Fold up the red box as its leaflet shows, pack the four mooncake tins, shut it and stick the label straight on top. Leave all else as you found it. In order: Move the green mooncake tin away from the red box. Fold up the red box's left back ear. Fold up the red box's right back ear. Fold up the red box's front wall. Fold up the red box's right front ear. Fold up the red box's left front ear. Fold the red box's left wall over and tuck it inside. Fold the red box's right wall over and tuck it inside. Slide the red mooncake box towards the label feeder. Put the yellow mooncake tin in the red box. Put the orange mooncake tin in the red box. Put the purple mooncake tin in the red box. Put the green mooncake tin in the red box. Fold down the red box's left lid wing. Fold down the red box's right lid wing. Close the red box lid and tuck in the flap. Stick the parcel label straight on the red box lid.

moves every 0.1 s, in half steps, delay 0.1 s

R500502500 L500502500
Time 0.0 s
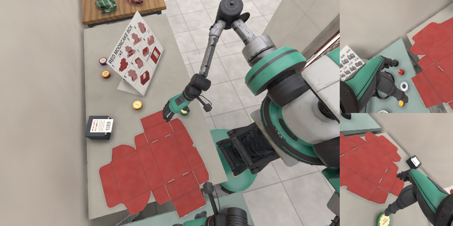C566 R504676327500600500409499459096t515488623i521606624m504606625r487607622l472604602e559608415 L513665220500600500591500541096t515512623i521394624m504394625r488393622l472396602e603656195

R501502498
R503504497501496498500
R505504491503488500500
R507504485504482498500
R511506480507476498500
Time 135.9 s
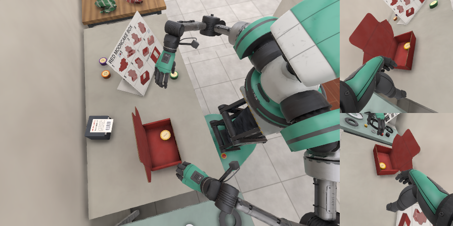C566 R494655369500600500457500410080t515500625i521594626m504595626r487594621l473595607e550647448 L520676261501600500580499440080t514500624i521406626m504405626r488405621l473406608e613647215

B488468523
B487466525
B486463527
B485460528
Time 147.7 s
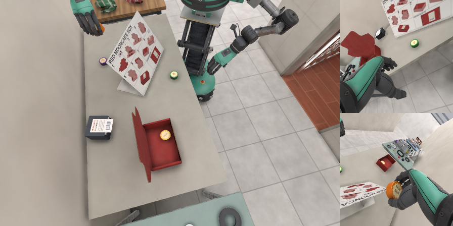C566 R419612406504599489545489411050t515514625i521579626m503579626r487572621l472574609e437616489 L560676401501600501595499531080t514500624i521406626m504405626r488405621l473406608e652647451

hold
hold
hold
hold
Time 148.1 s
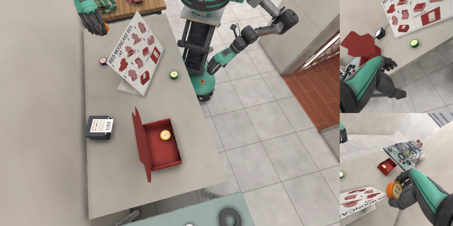C566 R422610405506599489546487412050t515514625i521579626m503579626r487572621l472574609e438616488 L560676401501600501595499531080t514500624i521406626m504405626r488405621l473406608e652647451

B503503500
B507508501
B513514502
B518520503
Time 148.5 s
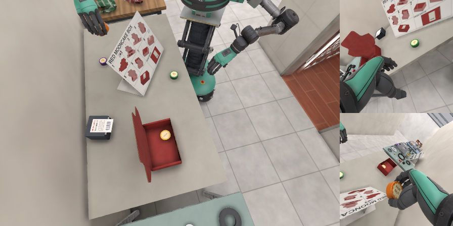C566 R423610404506599489546487412050t515514625i521579626m503579626r487572621l472574609e439616486 L561675400501600500595499531080t514500624i521406626m504405626r488405621l473406608e652647449

B523526504
B527531505
B531535506
B535539506
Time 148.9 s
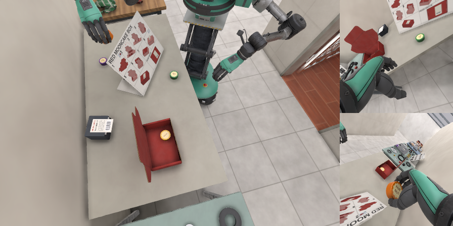C566 R430611390506599489547487413050t515514625i521579626m503579626r487572621l472574609e445616474 L568676388501600501595499532080t514500624i521406626m504405626r488405621l473406608e659647439

B538542506
B540544506
B541546507
B541546507
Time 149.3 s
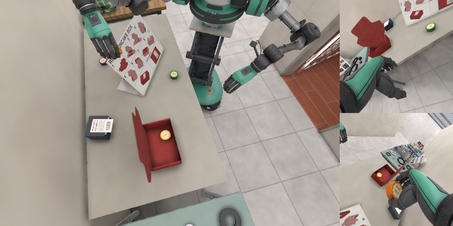C566 R443611368506599489549487414050t515514625i521579626m503579626r487572621l472574609e456616452 L581676368501600501594499533080t514500624i521406626m504405626r488405621l473406608e671647421

B541546507
Rm501491497 B540545507
B538543506
B536540506
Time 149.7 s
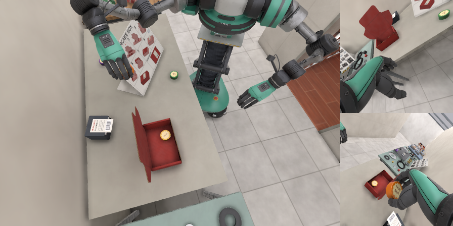C566 R458611344507599489550487415050t515514625i521579626m504579626r487572621l472574609e469616428 L595676347501600501594499535080t514500624i521406626m504405626r488405621l473406608e684647401

B533537505
B530533505
B525528504
B520523504
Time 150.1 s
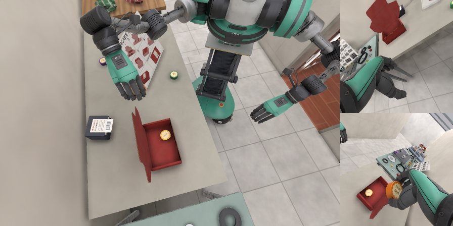C566 R470611324507599490552488415050t515514625i521579626m504579625r487572621l472574609e480616408 L608676329501600501593499536080t514500624i521406626m504405626r488405621l473406608e695647385

B515517503
B510511502
hold
hold
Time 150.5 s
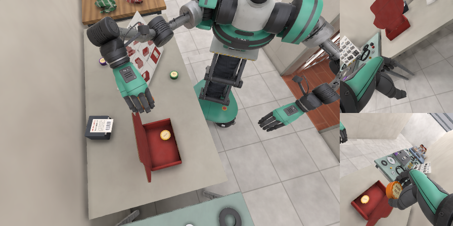C566 R476611314507599490552488416050t515514625i521579626m504579625r487572621l472574609e485616399 L614676320500600501593499537080t514500624i521406626m504405626r488405621l473406608e701647377

hold
hold
hold
hold
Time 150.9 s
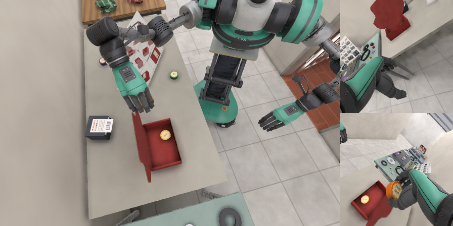C566 R476610315507599489552487416050t515514625i521579626m504579625r487572621l472574609e485616399 L614675321501600501593499537080t514500624i521406626m504405626r488405621l473406608e701647377

R502546494501508506500
R502592494500514513500
R502622491500518516500
R502620491500518516500
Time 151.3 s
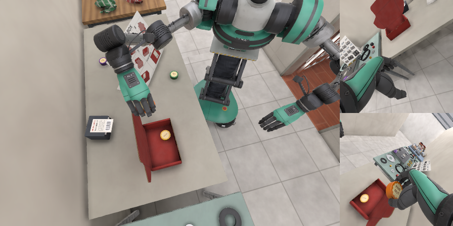C566 R476619313502599489549490413050t515514625i521579626m504579625r487572621l472574609e483624401 L614676321501600501593499537080t514500624i521406626m504405626r488405621l473406608e701647377

R504618488500518516500
R505618491500516516500
R505616491500516516500
R503618490500518516500
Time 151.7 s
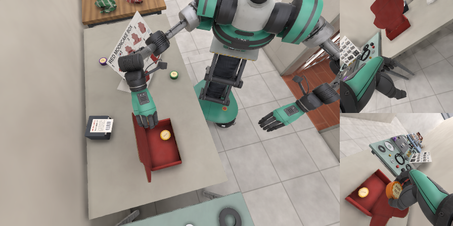C566 R476643311490599490538494408050t515514625i521579626m504579625r487572621l472574609e481639408 L614676320501600501593499537080t514500624i521406626m504405626r488405621l473406608e701647377

R504618488500518516500
R504618488500518516500
R503618490500518516500e506536518
R503610490500516516500
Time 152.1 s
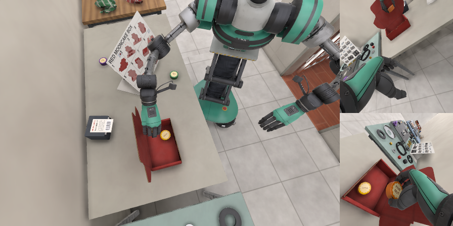C566 R476666308478597493527499404050t515514625i521579626m504579625r487572621l472574609e481650413 L614676321501600501593499537080t514500624i521406626m504405626r488405621l473406608e701647377

R502572494500510510500
hold
R500502500
hold
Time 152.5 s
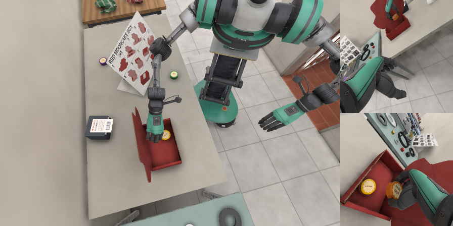C566 R477681307471596495519500402050t515514625i521579626m504579625r487572621l472574609e483655415 L614676320501600501593499537080t514500624i521406626m504405626r488405621l473406608e701647377

hold
hold
R496532502
R492564504
R486584504
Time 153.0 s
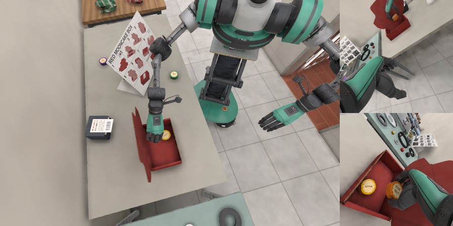C566 R476683307471596494519500402050t515514625i521579626m504579625r487572621l472574609e483655415 L614676321501600501593499537080t514500624i521406626m504405626r488405621l473406608e701647377

R483578502500502500500
R484570500
R488562498500500500500
R491552498
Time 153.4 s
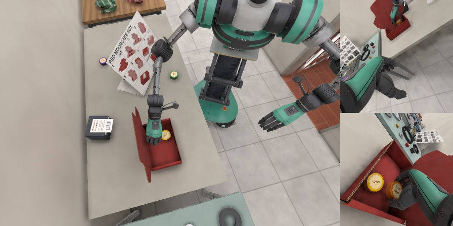C566 R473698307471596495518500402050t515514625i521579626m504579625r487572621l472574609e485660417 L614676321501600501593499537080t514500624i521406626m504405626r488405621l473406608e701647377

R497544500t501515498i499491499m500493499
R500528500t500505500i500497500m500498500
Rt500499500i500501500m500501500r500501500l500501500
Rt500499500i500502500m500501500r500502500l500502500
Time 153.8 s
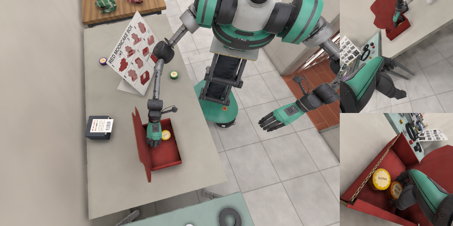C566 R472707307471596495519500402051t515513625i521579626m504579626r487572621l472574609e486662416 L614676321501600501593499537080t514500624i521406626m504405626r488405621l473406608e701647377

Rt500499500i500502500m500502500r500503500l500503500
Rt500498500i500503500m500502500r500503500l500503500
Rt500495500i500506500m500506500r500507500l500507500
Rt500493500i500510500m500507500r500514500l500512500
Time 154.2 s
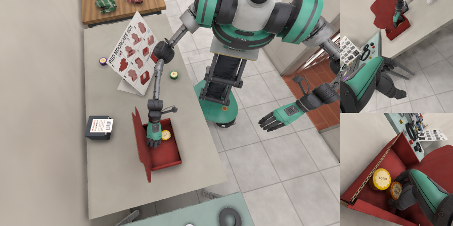C566 R472707307471596495519500402055t515511625i521581626m504581626r487575621l472577609e486662416 L614676321501600501593499537080t514500624i521406626m504405626r488405621l473406608e701647377

Rt500495500i500510500
Ri500504500l500508499
Ri500499500l501502500
Ri500497500
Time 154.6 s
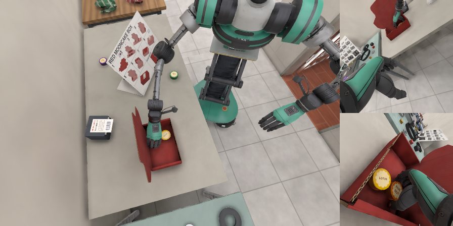C566 R472707307471596495519500402070t515505625i521591626m504588626r487588621l473589609e486662416 L614676321501600501593499537080t514500624i521406626m504405626r488405621l473406608e701647377

Rl500501500
hold
Rl499501500
Rt500501500
R502482501
R505446504
